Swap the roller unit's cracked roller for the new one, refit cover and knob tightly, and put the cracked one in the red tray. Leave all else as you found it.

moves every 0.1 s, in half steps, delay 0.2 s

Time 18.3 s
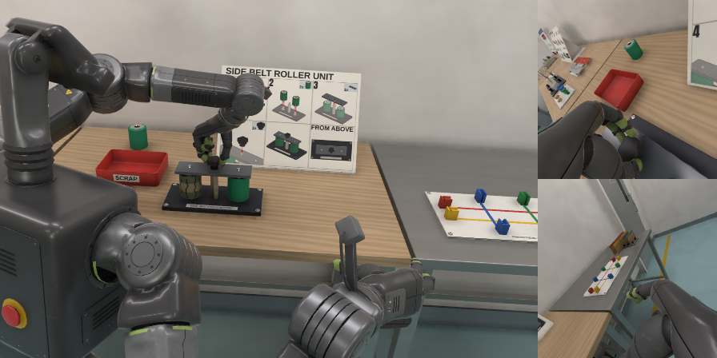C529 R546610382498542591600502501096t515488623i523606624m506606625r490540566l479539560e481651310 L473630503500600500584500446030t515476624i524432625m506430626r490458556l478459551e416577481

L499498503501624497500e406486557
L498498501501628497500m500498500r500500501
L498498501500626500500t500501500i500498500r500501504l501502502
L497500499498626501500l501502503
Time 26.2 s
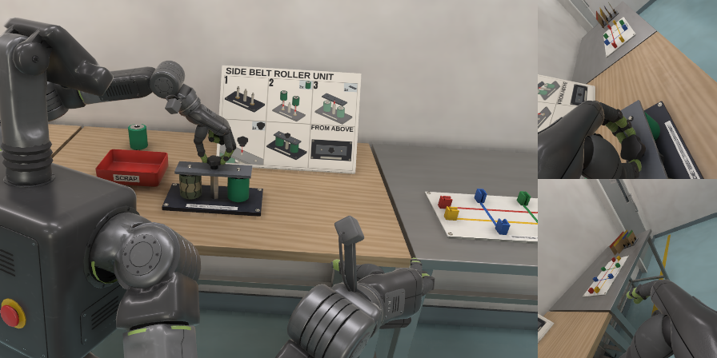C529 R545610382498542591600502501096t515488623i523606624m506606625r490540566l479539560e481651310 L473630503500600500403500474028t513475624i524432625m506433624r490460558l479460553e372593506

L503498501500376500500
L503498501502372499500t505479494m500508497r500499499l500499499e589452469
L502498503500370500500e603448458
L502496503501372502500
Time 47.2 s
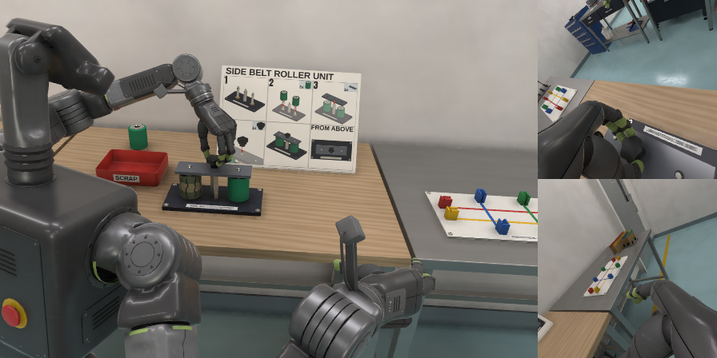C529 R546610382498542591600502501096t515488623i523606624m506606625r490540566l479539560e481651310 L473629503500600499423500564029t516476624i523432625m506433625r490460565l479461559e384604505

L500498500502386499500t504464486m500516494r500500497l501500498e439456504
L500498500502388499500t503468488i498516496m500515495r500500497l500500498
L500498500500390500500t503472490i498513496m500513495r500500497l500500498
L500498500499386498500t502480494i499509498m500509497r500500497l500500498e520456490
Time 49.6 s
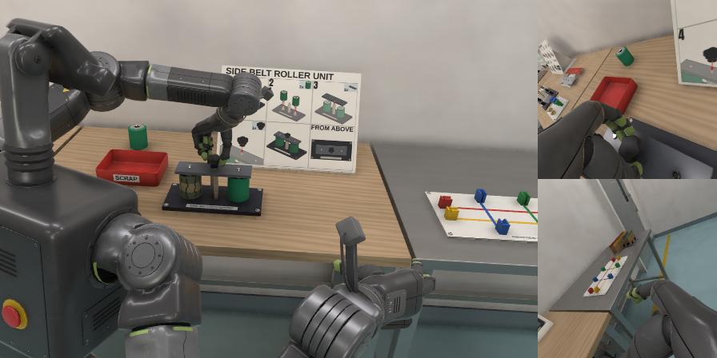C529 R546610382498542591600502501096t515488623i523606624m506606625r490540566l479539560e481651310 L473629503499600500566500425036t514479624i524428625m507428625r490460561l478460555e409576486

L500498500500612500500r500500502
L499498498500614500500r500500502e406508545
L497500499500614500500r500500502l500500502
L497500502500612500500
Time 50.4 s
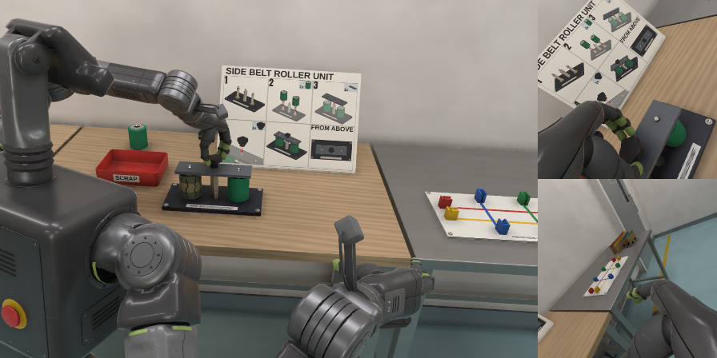C529 R545609382498542591600502501096t515488623i523606624m506606625r490540566l479539560e481651310 L473629503499600501432500427036t514479624i524428625m507428625r490460566l478460559e376582502

L498500504499606498500m500501500
L498500504499606498500t501496500i500505500m500505500
L499500503500606500500
L501500502500588500500e540536501
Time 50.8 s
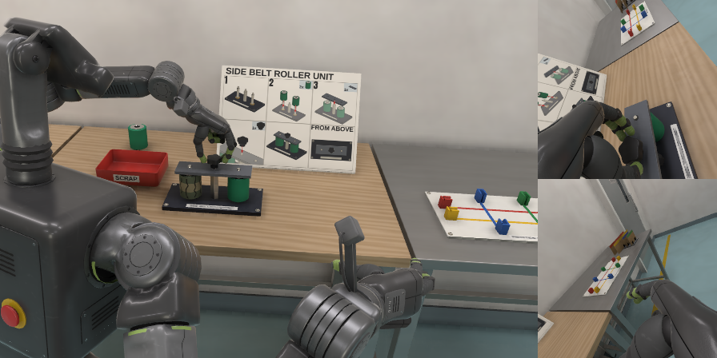C529 R546610382498542591600502501096t515488623i523606624m506606625r490540566l479539560e481651310 L473629503500600500401500489036t514479624i524428625m507428625r490460566l478461560e372593506

L500500500499554498500t500494499m500503499
L498500501500502500500t501478494i499509497m499509496r500500498l501499498
L497500502500448500500t502463486i498516494m499516493r500500497
L498500501500410500500t502463485i498517494m499516493l501499497
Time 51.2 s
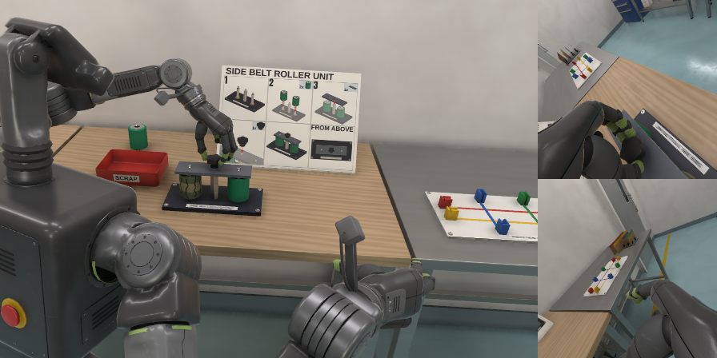C529 R546610382498542591600502501096t515488623i523606624m506606625r490540566l479539560e481651310 L473629503501600500407500536030t516477624i524432625m506432625r490460566l478461560e376598506

L499498503499396498500t503464486i498516495m500516493r500500497e471438492
L499498503499394498500t503467488m500516494r500500497l501500498
L501498502500394500500t503470489i498514496m500515494r500500497l500500498
L500498500500392500500t502476492i498511497m499512496r500500497l500500498
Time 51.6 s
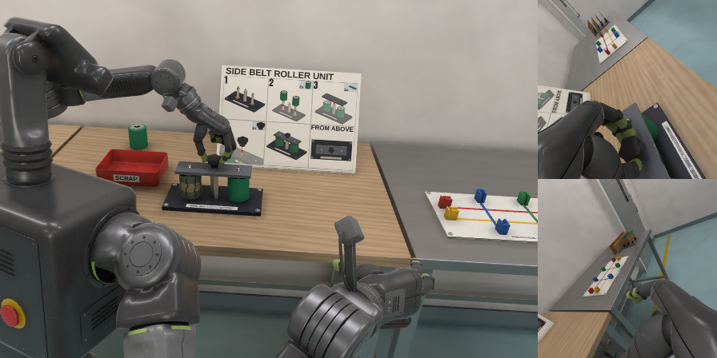C529 R545609382498542591600502501096t515488623i523606624m506606625r490540566l479539560e481651310 L473629503500600500402500483027t515475624i524433625m506433625r490460562l479460557e371588505

L499498503500388500500t502481495i498507498m499509497l500500498e561444473
L499498503499386498500t503485497i498505499m499507498r500499497l500499498
L499498503500384500500t503488497i498504499m500506498l500499498e591458461
L498498501500384500500t503489498m500505499r500499498l500499498
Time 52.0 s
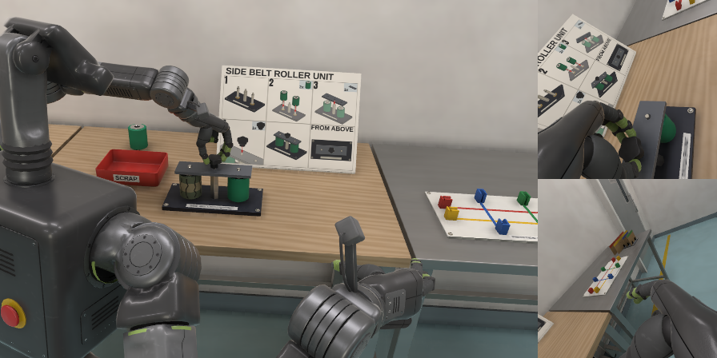C529 R546610382499542591600502501096t515488623i523606624m506606625r490540566l479539560e481651310 L473629503500600500436500423028t514475624i524433625m506432625r490460559l479460554e381578500

L498498501500382500500t502489498r500499498l500499498
L498500501500384500500t502484496i499507498m500508497e600496453
L498500501498384501500t503481495i499508498m500509497r500499499
L497498499498384501500r499498500
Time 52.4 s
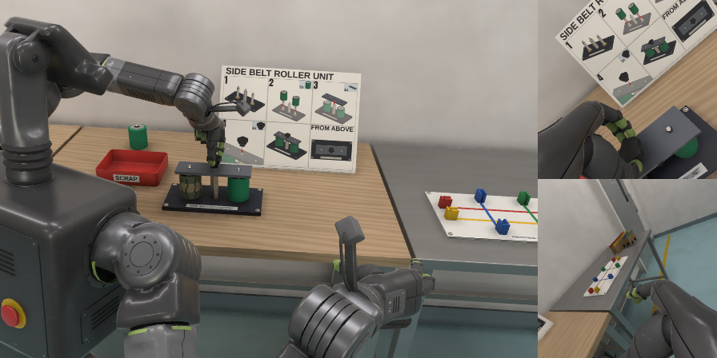C529 R546610382498542591600502501096t515488623i523606624m506606625r490540566l479539560e481651310 L473629503501600500506500400029t514476624i523433625m506432625r490459557l478459551e398575493

L497500499498384501500t503479494i499509498m500510497e593518446
L499500498498394501500e584500435
L499498498498432501500r500500499
L499498498500470500500t502480495e527496474
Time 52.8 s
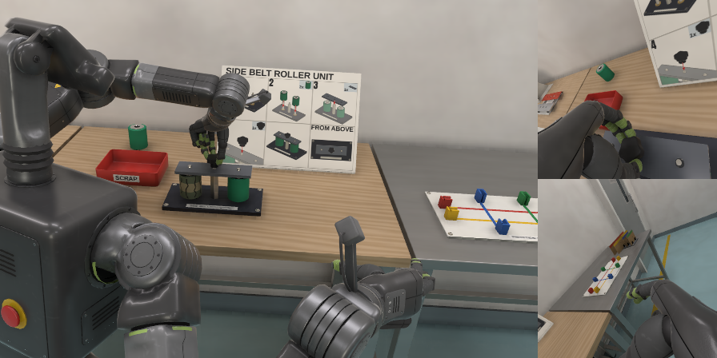C529 R546610382499542591600502501096t515488623i523606624m506606625r490540566l479539560e481651310 L473629503500600500572500431028t515475624i524433625m506432625r490457556l478458551e414577483

hold
Lt502483496
Lt501485496i499508498m500509497
L498498501t501486496i499507498m500508497
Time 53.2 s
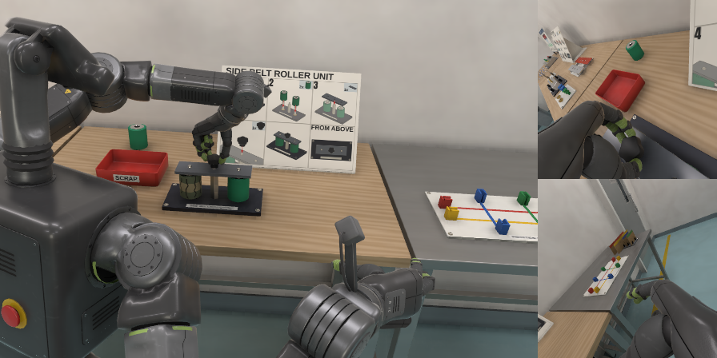C529 R545610382498542591600502501096t515488623i523606624m506606625r490540566l479539560e481651310 L473629503500600501585500448028t515475624i524433625m506432626r490457556l478458551e417576480

L498494501t501487497
L498490501
L500486500t501485496e501490490
L500488500t501483496i499507498m500508497e506488487
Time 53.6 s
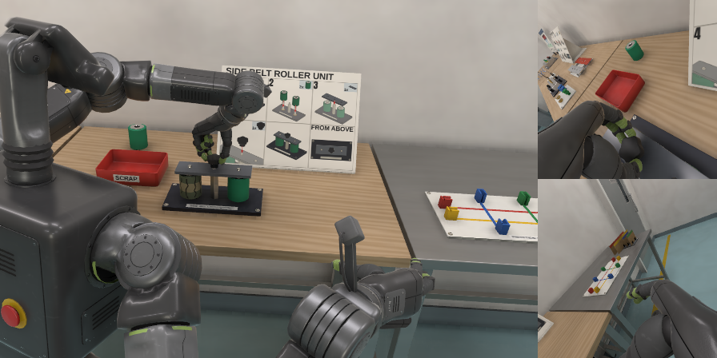C529 R546610382498542591600502501096t515488623i523606624m506606625r490540566l479539560e481651310 L473628503500600500585500447028t515476624i524433625m506432625r490457556l478458551e417576480

L498488501i499508498m500509497
L497490502t501482495
hold
hold
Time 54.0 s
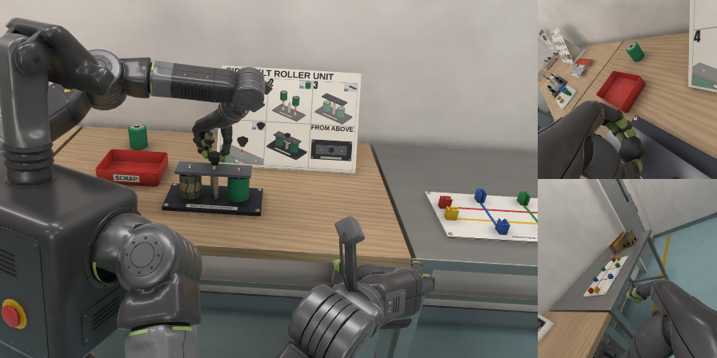C529 R546610382498542591600502501096t515488623i523606624m506606625r490540566l479539560e481651310 L473626503500600501585500447028t515476624i524433625m506432625r490457556l478458551e417574478

L498500501
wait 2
Ri501498501 L496498500t502483496
Rt500506501i500491501m500494500 L486488499499504498500
Rt500511501i500486501m500488500 L470478497499510498500
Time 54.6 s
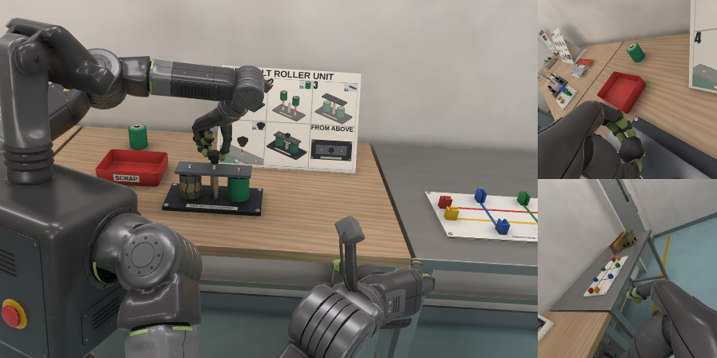C529 R546610382498542591600502501096t515488623i523605624m506606625r490540566l479539560e481651310 L473626503500600500585500447028t515475624i524433625m506432625r490457556l478458551e417574478

Rt500511501i500488500m500488500 L440478494500522500500e429472541
Rt500512500i500491500m500488500 L413488492500532500500e401468553
Rt500506500i500496500m500495500 L396496491500540500500e381450542
Rt500506500i500497500m500495500 L388498489498544501500e378424511
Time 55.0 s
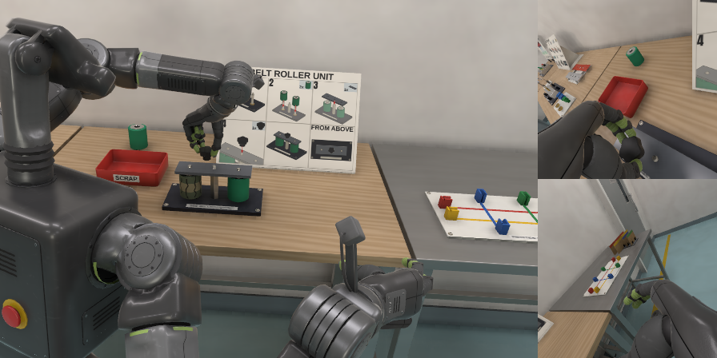C529 R546610382498542591600502501076t515500624i523590625m506593625r490540566l479539560e481651310 L464623502500600501578500437028t515476624i524433625m506432625r490457556l478458551e405569485

Rt500505500 L387498487499544503500e378422495
Rt500516500i500493500m500492499r500500498l500500498 L387498484498542501500e375446499
Rt500503500i500499500m500498500r499500500l500499500 L388498486498542501500e369474507
Rt500497500l500500501 L388500489498542501500t502484496i498507498m500508497e365492509
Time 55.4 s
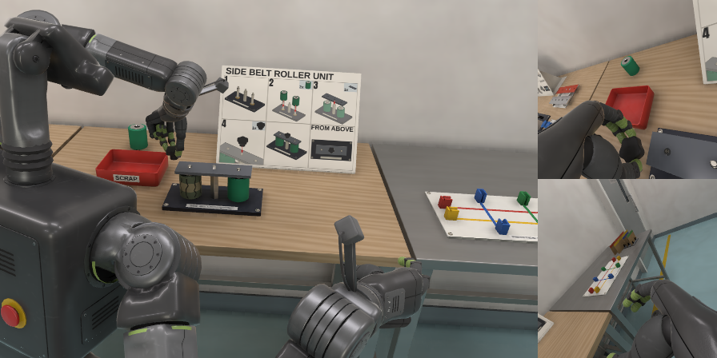C529 R546610381498542591600502501061t515510624i523586626m506587625r490540566l479539559e481651310 L443622500501600501557500418028t515476624i524433625m506432625r490457556l478458551e381556487

Rr500500501l500500501 L389500490499544503500
L391502489499544503500
Ri500501500 L400518490498544501500t501483495
L413538492498542501500
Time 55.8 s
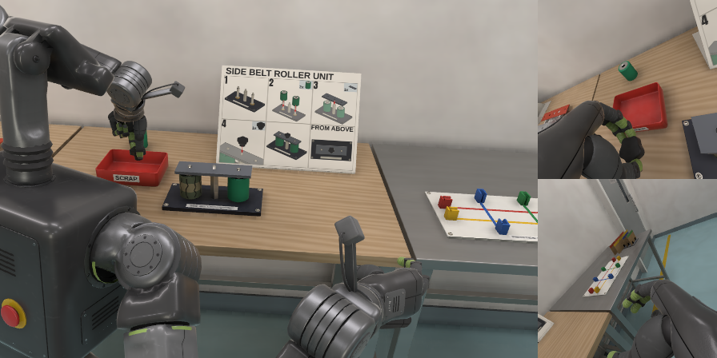C529 R545609382498542591600502501064t515507624i523586625m506586625r490540566l479539560e481651310 L422623497500600500532500405028t515476624i524433625m506432625r490457556l478458551e355556488

L439570495498542501500t501482495i499508498m500509497
L464596498501538502500t501480495i499509498m500510497
L484612500501536502500t502479494i498510497m500511496
L496608500500530500500
